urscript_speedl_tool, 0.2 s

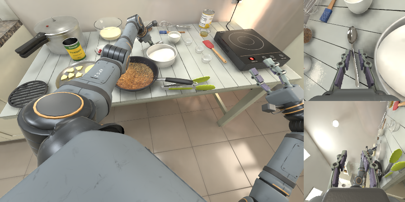R 398 294 342, -40 -26 88, -11 96 24, 45. L 1 470 800, 40 78 48, 49 26 -83, 24. Camera 496, 0 83 56, 100 0 0

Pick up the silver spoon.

speedl(in_tool([0.000, 0.000, 0.000, 0.00, 0.00, 0.00]), a=5) # right
rq_move(147) # right
speedl(in_tool([0.000, 0.000, 0.000, 0.00, 0.00, 0.00]), a=5) # left
rq_move(197) # left
